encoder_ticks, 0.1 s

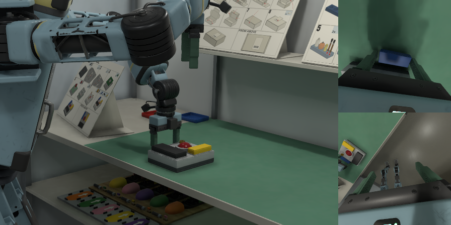R joints 109 35 -68 102 -82 113 -111, 445 -168 1172, 0 0 -100, 0 -100 0, 110. L joints 101 46 -125 95 -98 53 -2, 451 300 797, 1 1 -100, 82 58 1, 89. Torso joints 485. Base. Camera 211 -1503 1362, 13 96 -23, 99 -13 2
3283,2446,1280,3209,1118,3335,788,110,3201,2569,626,3132,932,2650,2029,89,485,0,0,2048

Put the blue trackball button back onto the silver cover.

3283,2446,1280,3209,1118,3335,788,110,3201,2569,627,3131,932,2650,2029,72,485,0,0,2048
